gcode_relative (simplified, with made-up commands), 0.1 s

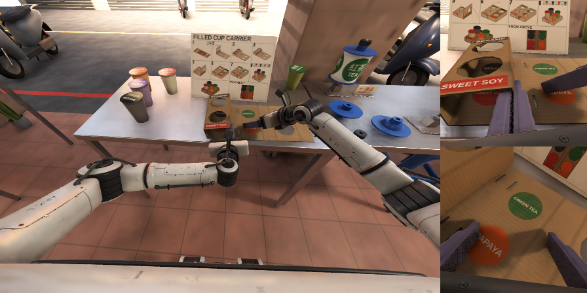R 669 -149 820, 62 38 -69, 52 -86 0, 108. L 598 -28 843, 97 -7 -25, -2 -99 17, 2. Base. Camera 145 2 1264, 64 2 -77, 3 -100 0

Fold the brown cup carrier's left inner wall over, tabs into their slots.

T2 G91 G1 X0.1 Y0.4 Z-3.6 A2.6 B0.1 C0.2 S0.0
